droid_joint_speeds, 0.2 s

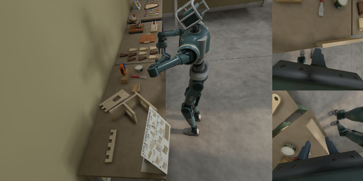R joints 45 46 -48 117 70 -102 -26, 393 -187 193, -1 12 -99, -99 11 2, 50. L joints 84 44 -108 141 48 -70 103, 317 86 184, 31 -24 -92, -9 -97 22, 0. Torso joints 493. Base. Camera -155 1554 1386, 36 -64 -68, -92 -34 -17

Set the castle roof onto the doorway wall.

[0.46, -0.12, -0.57, 0.03, 0.00, -0.01, -0.30, 0.54, 0.01, 0.00, 0.01, 0.00, 0.01, -0.01, 0.00, 1.00, -0.003, 0.000, 0.000, 0.00]
